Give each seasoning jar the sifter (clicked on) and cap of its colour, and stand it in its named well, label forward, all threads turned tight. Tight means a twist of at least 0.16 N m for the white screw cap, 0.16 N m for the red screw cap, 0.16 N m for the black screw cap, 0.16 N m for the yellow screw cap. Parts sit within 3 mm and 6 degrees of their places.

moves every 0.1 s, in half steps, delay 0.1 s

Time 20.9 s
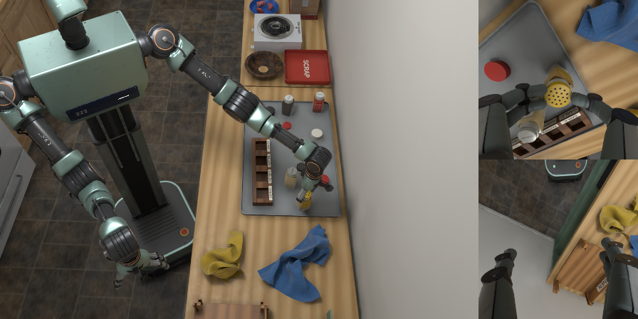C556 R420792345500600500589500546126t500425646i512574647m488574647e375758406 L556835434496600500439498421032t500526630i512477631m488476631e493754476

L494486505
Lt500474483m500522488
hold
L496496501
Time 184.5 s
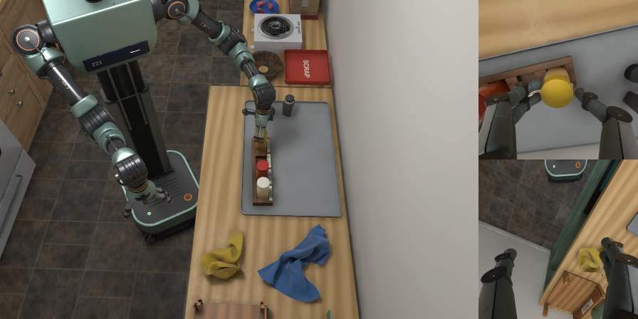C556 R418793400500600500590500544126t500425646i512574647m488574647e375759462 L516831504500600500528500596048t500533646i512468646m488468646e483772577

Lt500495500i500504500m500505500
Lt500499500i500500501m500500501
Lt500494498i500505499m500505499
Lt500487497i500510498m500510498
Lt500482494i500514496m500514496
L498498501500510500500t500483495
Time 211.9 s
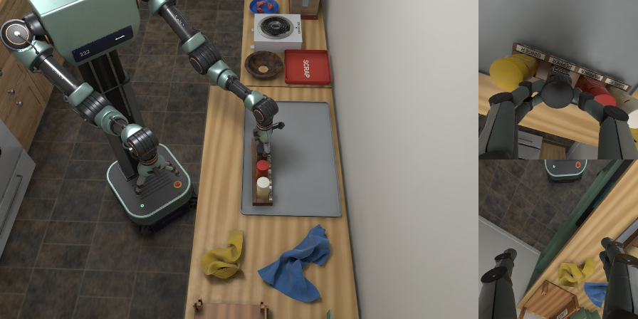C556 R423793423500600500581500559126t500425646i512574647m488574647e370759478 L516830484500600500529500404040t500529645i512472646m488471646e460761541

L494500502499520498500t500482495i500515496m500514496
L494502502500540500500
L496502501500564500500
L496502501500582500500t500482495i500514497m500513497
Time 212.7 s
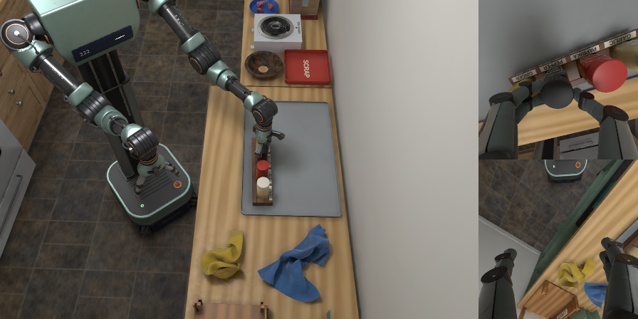C556 R423793423500600500581500559126t500425646i512574647m488574647e370759477 L516831484500600500450500413040t500529645i512472646m488471646e460761540

L493502504500620500500
L493502504500620500500
L495502504500620500500
L495502504501618502500
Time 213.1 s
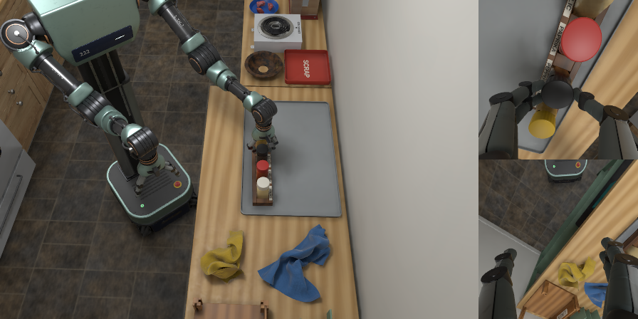C556 R423793423500600500581500559126t500425646i512574647m488574647e370759477 L515831484501600500402501479040t500529645i512472646m488471646e459761541

L494502505501618502500
L495502504500618500500
L495502504500620500500
L495502504500620500500
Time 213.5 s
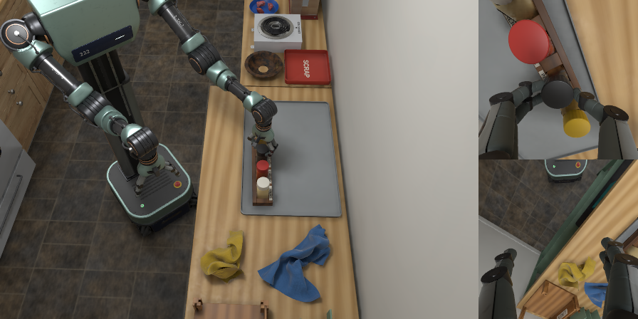C556 R423793423500600500581500559126t500425646i512574647m488574647e370759477 L515831484500600500419500558040t500529645i512472646m488471646e459761541

L495502504500620500500
L495502504500618500500
L497502503501616502500
L497502503501618502500
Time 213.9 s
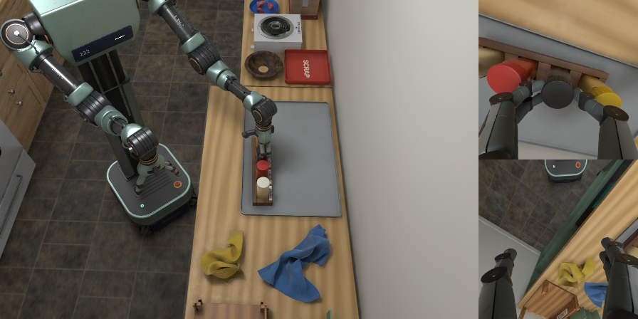C556 R423793423500600500581500559126t500425646i512574647m488574647e370759477 L515831484501600500489501599040t500529645i512472646m488471646e459762541

L497502503500618500500
L497502503500618500500
L497502503500618500500
L497502503500620500500
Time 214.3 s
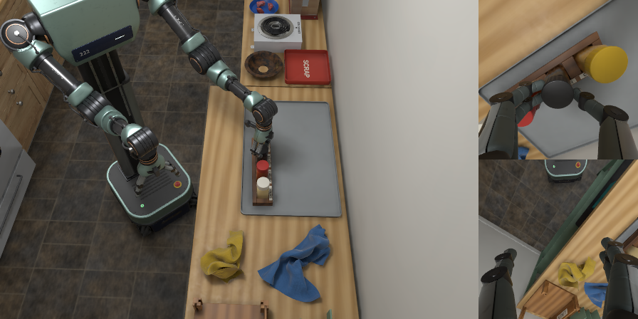C556 R423793423500600500581500559126t500425646i512574647m488574647e370759477 L516831485500600500566500575040t500529645i512472646m488471646e460761541

L497502503500620500500
L496502501500618500500
L496502501500616500500
L496502501500600500500
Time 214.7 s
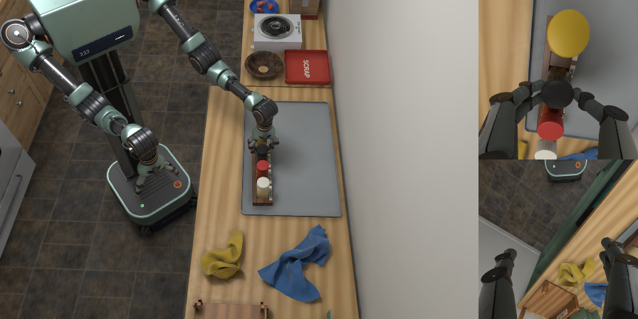C556 R423793423500600500581500559126t500425646i512574647m488574647e370759477 L516831484500600500600500501040t500529645i512472646m488471646e460761541

L496502501500576500500
L496500501500544500500
L496498501500518500500
hold
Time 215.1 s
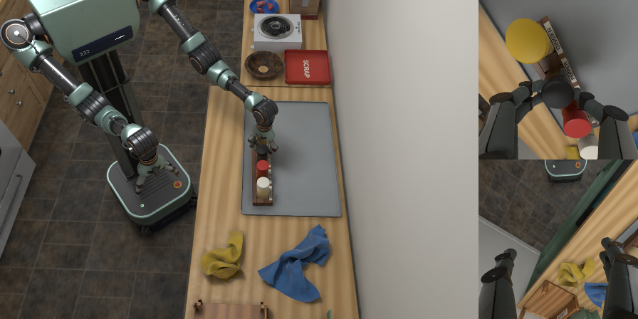C556 R423793423500600500581500559126t500425646i512574647m488574647e370759477 L516832484500600500585500448040t500529645i512472646m488471646e460760540

hold
Lt500486496i500511497m500510497
Lt500495499i500504499m500504499
Lt500501500i500499500m500499500
Lt500502500i500498500m500498500
Lt500503500i500497500m500497500
Lt500504500i500496500m500496500
hold
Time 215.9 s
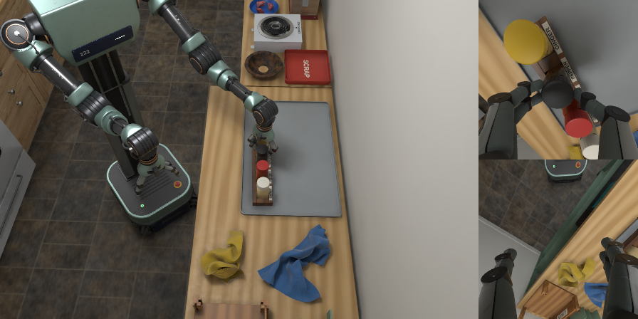C556 R423793423500600500581500559126t500425646i512574647m488574647e370759477 L516832484500600500584500447045t500532645i512470646m488469646e460760540

Li500497500
hold
L497494503500490500500t500501500
L498494501500476500500
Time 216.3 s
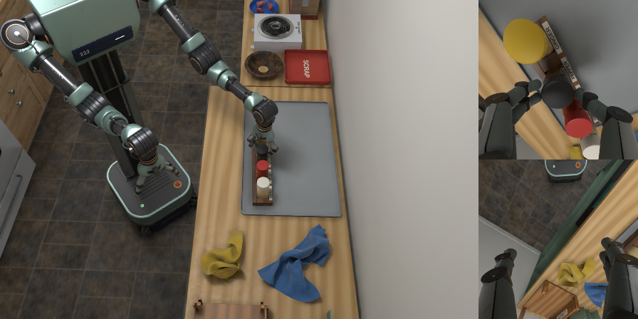C556 R423793423500600500581500559126t500425646i512574647m488574647e370759477 L516832484500600500585500447051t500535645i512466646m488466646e460761540

L497496500500452500500
L496496501500428500500
L495496504500408500500
L495496504502392499500
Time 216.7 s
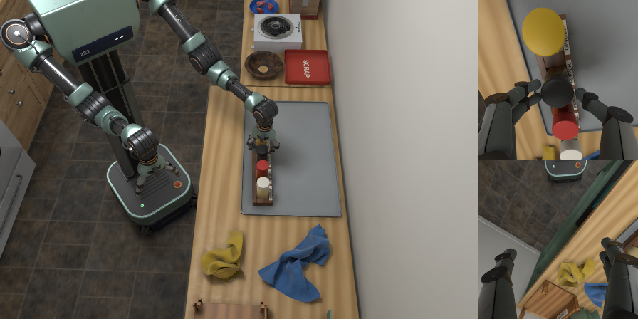C556 R423793423500600500581500559126t500425646i512574647m488574647e370759478 L516831484500600500599500484052t500535645i512466646m488466646e460760540

L497498503502384499500
L496496501500386500500
L497496503500388500500
L495496504500390500500
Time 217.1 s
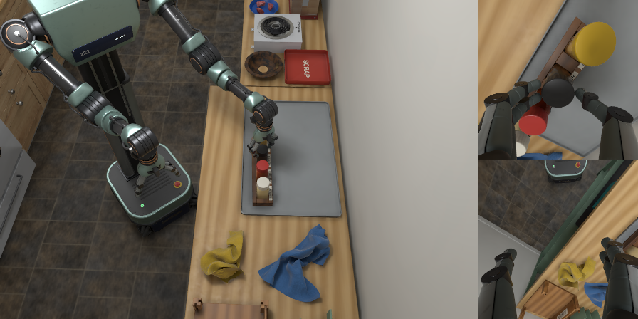C556 R423793423500600500581500559126t500425646i512574647m488574647e370759478 L516831484500600500580500561052t500535645i512466646m488466646e460760540

L494496502500402500500
L494498502500418500500
L496498501500442500500
L497496503500464500500
